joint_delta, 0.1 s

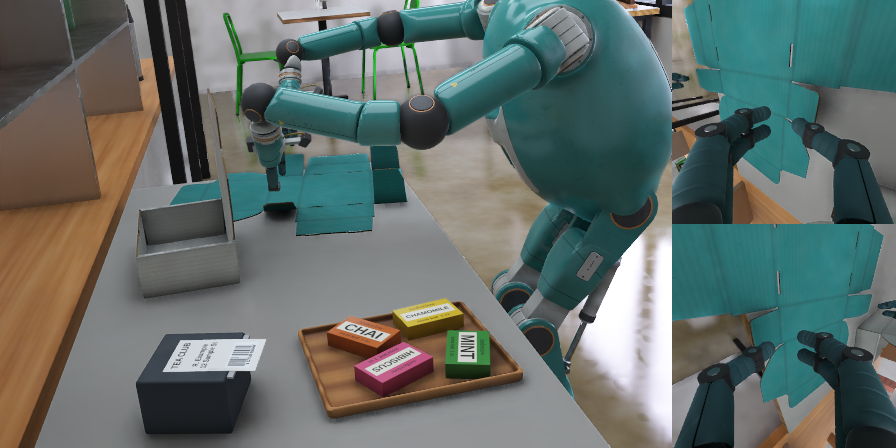R joints 90 60 -66 69 120 -68 -69, 615 -166 88, 2 59 -80, 0 80 59, 24, tips 0 -19 144, 12 23 147, -12 23 147. L joints 78 50 -34 64 96 -86 -67, 622 183 88, 1 -59 -81, 0 81 -59, 22, tips 0 17 144, 12 -22 147, -12 -22 146. Torso joints 416. Base. Camera 443 1693 550, 4 -93 -35, -100 -1 -8

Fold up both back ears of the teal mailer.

R494491473485448496502505t500495501i500500500m500500500 L491503472491453505485507t500506502i500501500m500500500 B500500500
